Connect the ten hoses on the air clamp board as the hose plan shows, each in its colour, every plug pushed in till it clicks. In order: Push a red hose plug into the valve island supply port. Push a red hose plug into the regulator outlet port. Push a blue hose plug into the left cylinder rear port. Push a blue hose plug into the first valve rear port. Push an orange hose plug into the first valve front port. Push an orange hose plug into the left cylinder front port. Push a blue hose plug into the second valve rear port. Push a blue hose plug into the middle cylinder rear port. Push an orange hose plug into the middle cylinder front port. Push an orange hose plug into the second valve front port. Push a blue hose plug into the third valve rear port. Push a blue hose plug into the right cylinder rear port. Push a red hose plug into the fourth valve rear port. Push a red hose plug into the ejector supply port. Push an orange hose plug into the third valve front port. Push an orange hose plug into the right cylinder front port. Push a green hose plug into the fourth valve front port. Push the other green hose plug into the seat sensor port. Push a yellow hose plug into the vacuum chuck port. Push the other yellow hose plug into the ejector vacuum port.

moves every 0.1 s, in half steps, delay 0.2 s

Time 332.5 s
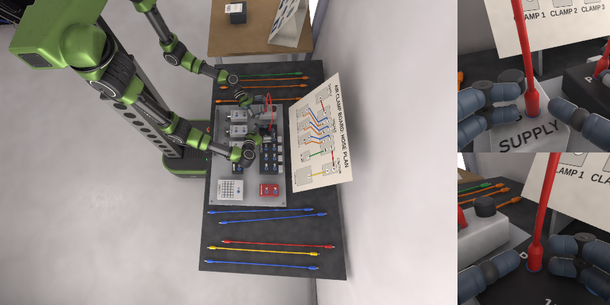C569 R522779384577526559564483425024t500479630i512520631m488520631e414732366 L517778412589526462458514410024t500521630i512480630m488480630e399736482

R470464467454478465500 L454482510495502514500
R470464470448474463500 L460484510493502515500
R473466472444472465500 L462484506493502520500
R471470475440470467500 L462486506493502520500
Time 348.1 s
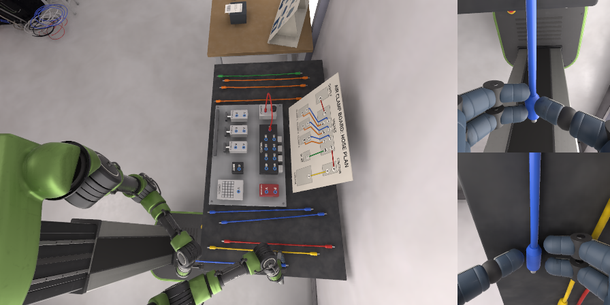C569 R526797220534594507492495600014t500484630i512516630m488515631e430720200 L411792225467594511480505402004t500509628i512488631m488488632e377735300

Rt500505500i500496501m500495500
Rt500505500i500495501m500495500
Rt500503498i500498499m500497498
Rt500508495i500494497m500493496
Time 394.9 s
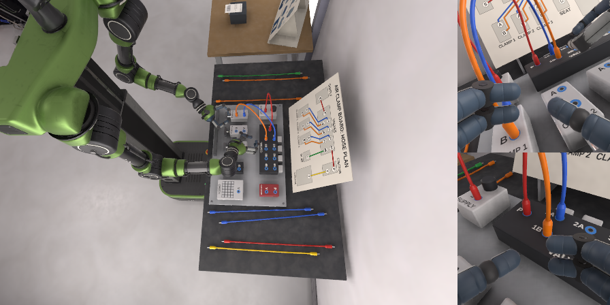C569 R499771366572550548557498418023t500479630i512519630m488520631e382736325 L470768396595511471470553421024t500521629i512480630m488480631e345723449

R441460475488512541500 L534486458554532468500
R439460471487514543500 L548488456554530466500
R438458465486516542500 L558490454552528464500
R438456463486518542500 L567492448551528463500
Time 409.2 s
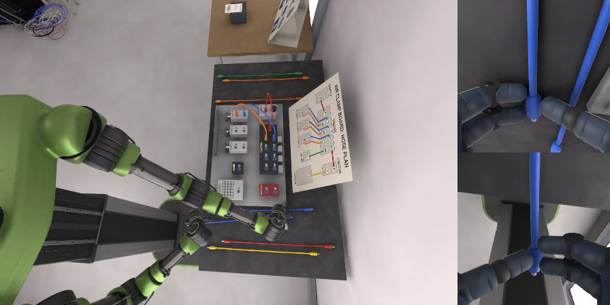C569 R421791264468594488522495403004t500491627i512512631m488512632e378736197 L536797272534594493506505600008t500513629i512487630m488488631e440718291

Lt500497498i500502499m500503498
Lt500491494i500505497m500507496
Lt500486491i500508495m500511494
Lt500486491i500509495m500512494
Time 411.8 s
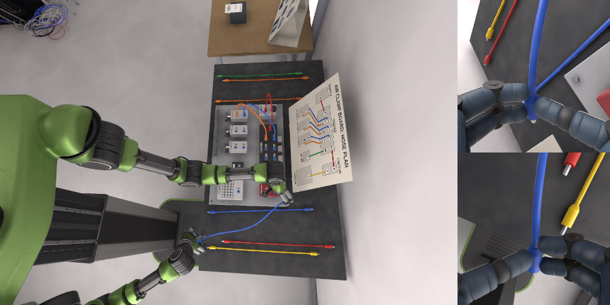C569 R435782245530595507549490414004t500491627i512512631m488512632e351729185 L532770291544565438452575545004t500509627i512488631m488488632e430727314

R520474493512480461500 L441472541441460505500
R518476496512482461500 L436482537442458506500
R518478499512484464500 L432490533444458508500
R519480502513488467500 L430498529446456509500
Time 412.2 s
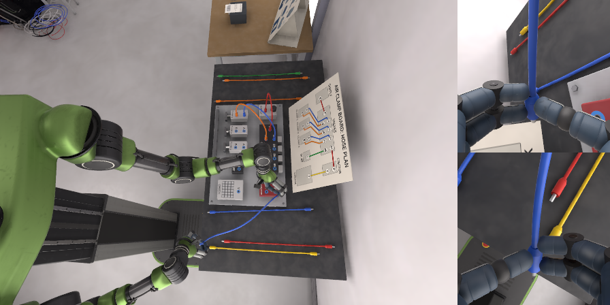C569 R439779244546587515556485418004t500491627i512512631m488512632e344725184 L525765296555547432445582512004t500509627i512488631m488488632e417732318

R518482506513490470500 L427506527446454512500t500490494i500509495
R518486506513494473500 L425516523451454515500t500492496i500508496m500511494
R517488508514496475500 L427522520455456516500m500510494
R514492505513498480500 L435524513462462516500t500493496i500507496
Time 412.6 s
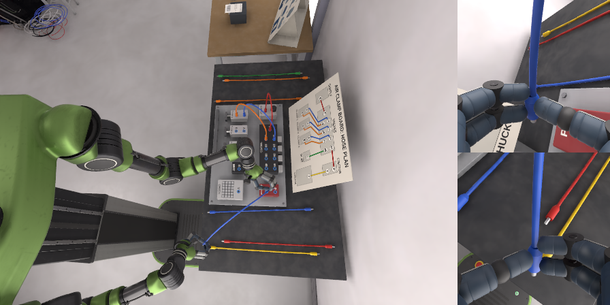C569 R442776245559576525558481421004t500491627i512512631m488512632e339723185 L515765301570531435442577474004t500509627i512488631m488488632e401735316

R511494506512498484500 L446524509469468514500
R508498503 L464516505480478510500
hold
hold
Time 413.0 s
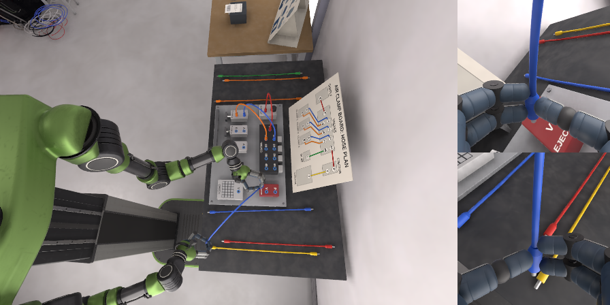C569 R445774246567567531557480420004t500491627i512512631m488512632e337722186 L504769304581525446445563445004t500509628i512488631m488488632e389736313

hold
hold
hold
hold
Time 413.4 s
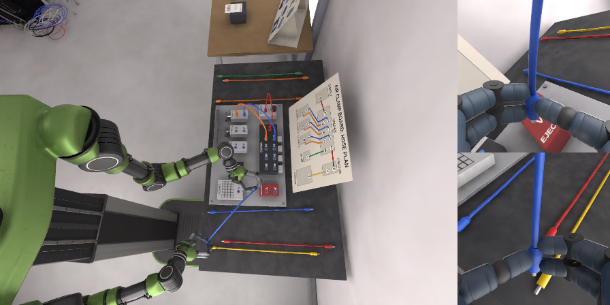C569 R445774246568566532557480420004t500491627i512512631m488512632e337722186 L504769304582525448445561443004t500509628i512488631m488488632e388736312

B500502500
B501510500
B503524500
B505539500
B507551500
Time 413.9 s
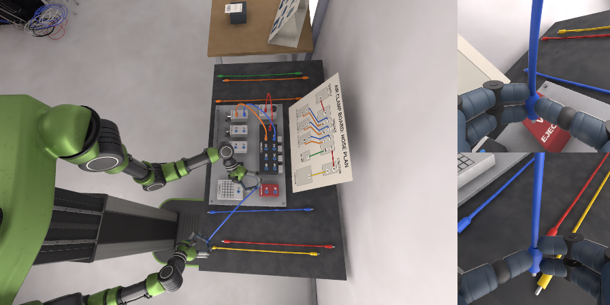C569 R446774249568566532557481420004t500491627i512512631m488512632e338722190 L504769307582525448445562444004t500509628i512488631m488488632e388736316

B508558500
B508559500
B507554500
B506544500
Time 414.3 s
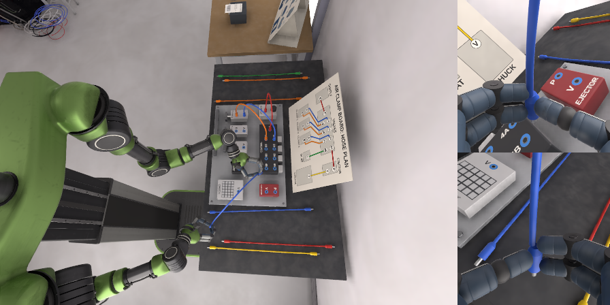C569 R450774273568567532557480421004t500491627i512512631m488512632e342722212 L509769331582524448445561443004t500509628i512488631m488488632e393736338

B504532500
B502516500
hold
hold
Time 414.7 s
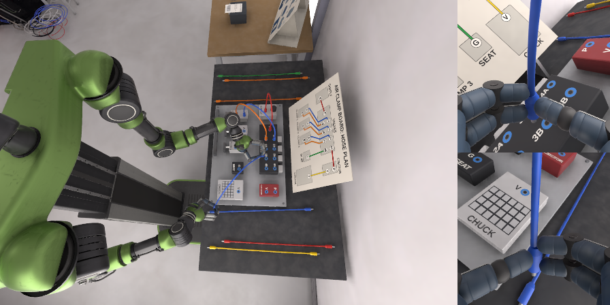C569 R453774287568567532557480420004t500491627i512512631m488512632e344722227 L511769345582524448445561443004t500509628i512488631m488488632e395736352

hold
hold
hold
hold
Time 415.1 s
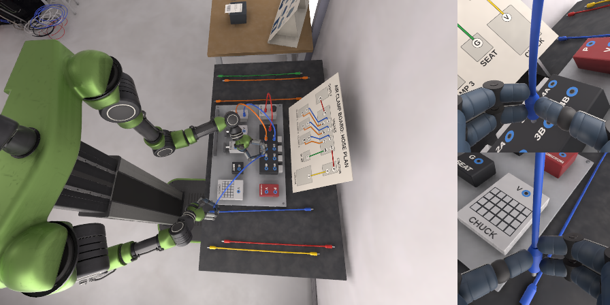C569 R453774285568566532557480420004t500491627i512512631m488512632e344722226 L511769343582525448445562444004t500509628i512488631m488488632e395736352

hold
hold
hold
R513492510505498496500 L489500502494494505500
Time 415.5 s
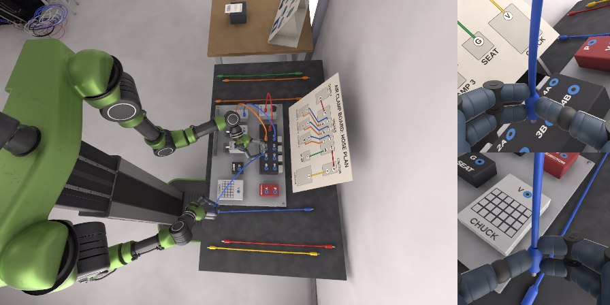C569 R453774286568567532557480420004t500491627i512512631m488512632e344722226 L511769344582525448445561443004t500509628i512488631m488488632e395736352

R531486526510494490500 L477500507484486511500
R558482549518490483500 L461502518472476517500
R579480565521488479500 L452500526467470520500
R600484579524486475500 L448498536464466520500
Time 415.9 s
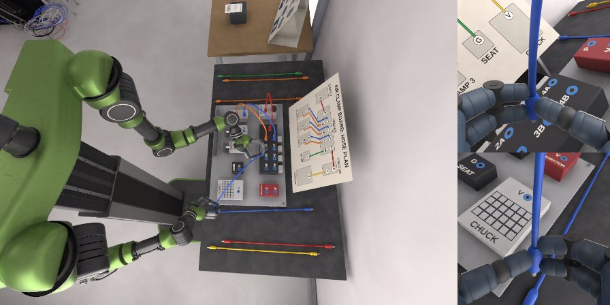C569 R457773289569562536558481421004t500491627i512512631m488512632e347724227 L508769345583525451446555436004t500509628i512488631m488488632e392736351

R614488587525486474500 L450496542464462520500
R624494592524488475500 L454494548467462517500
R626498596523488480500t500509495i500491495m500490494 L460492552469464514500
R626500599521490483500t500510494i500490494m500489493 L465492556474466511500
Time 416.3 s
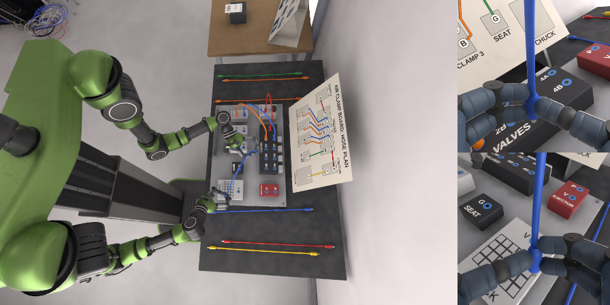C569 R474770303574547549562483423004t500491627i512512631m488512632e363731232 L501769352589526463455535418004t500509628i512488631m488488632e384735346

R626500602517490485500t500511493i500489494m500488493 L469492560477468507500
R622500603515490487500 L471492561481468505500
R620496607513492490500 L474492563485470503500
R615494610512492491500 L476492565488470503500
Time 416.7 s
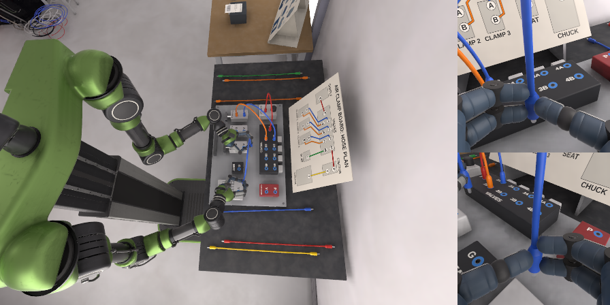C569 R494770319574535557564486425004t500491627i512512631m488512632e386736240 L496768361593527476470521407004t500509628i512488631m488488632e381734341

R612490613510492493500 L476492567492472501500
R606490619508492493500 L477496570493472500500
R600488619506494495500 L477500570496472499500
R585488613504494498500 L479506564497474498500
